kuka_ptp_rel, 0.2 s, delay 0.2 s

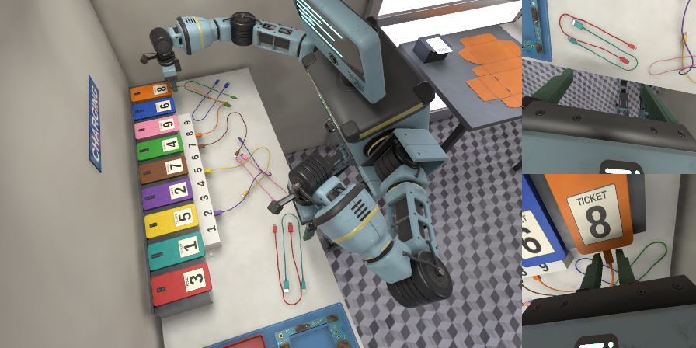R joints 118 46 -88 54 89 -93 8, 626 -457 961, 1 1 -100, -1 -100 -1, 23. L joints 137 66 -82 126 113 -107 63, 367 299 1093, 1 1 -100, -2 -100 -1, 110. Torso joints 408. Base. Camera 566 595 1857, -15 -51 -85, -96 29 0

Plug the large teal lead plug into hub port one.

R: PTP_REL {A1 2.76, A2 3.18, A3 1.60, A4 7.67, A5 0.52, A6 -4.25, A7 4.61}
L: PTP_REL {A1 0.00, A2 -0.06, A3 0.00, A4 -0.01, A5 0.00, A6 0.00, A7 0.04}
